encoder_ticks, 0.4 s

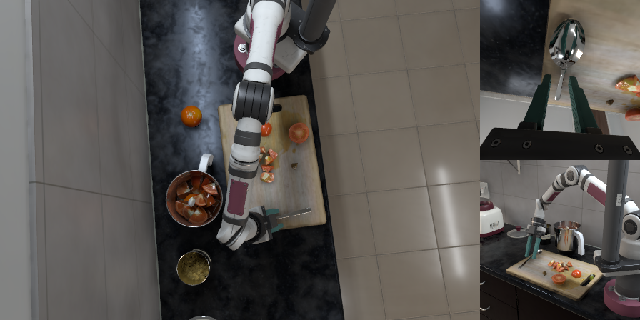R joints -30 61 69 7 76 -151, 350 323 37, -38 28 -88, -59 -81 0, 28. Camera 412 250 1077, -12 -10 -99, -63 78 0
1706,2742,2836,2127,2916,330,28

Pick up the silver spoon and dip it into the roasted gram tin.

1576,2627,2978,1952,2695,662,28
